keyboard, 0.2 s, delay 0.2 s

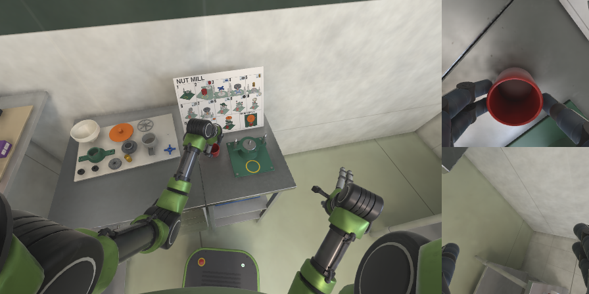R 414 672 257, 42 62 66, 33 -78 52, 126, tips 0 -75 146, 12 74 147, -12 74 147. L -34 773 494, 0 100 0, 61 0 79, 51, tips 0 35 146, 12 -34 147, -12 -33 147. Base. Camera 813, 0 84 55, 100 0 0

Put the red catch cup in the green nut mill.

L> a1 r3 x17 index 0 1 0
